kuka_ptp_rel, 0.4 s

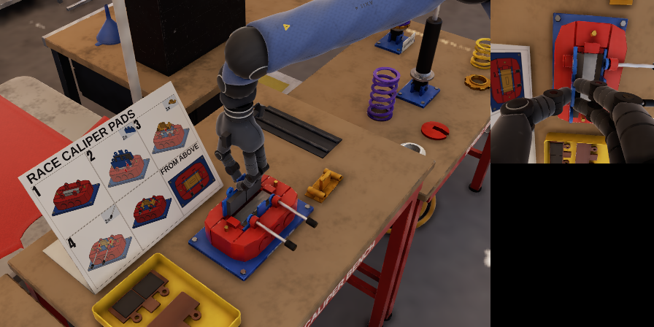R joints 118 6 -117 81 -71 31 -22, 849 75 149, 1 0 -100, -100 -8 -1, 0, tips 0 -10 175, 15 11 178, -15 11 178. Torso joints 588. Base. Camera 220 689 1000, 52 -52 -68, -72 -69 -2

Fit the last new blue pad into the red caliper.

PTP_REL {A1 1.38, A2 3.56, A3 2.34, A4 10.14, A5 3.05, A6 -10.86, A7 8.11}
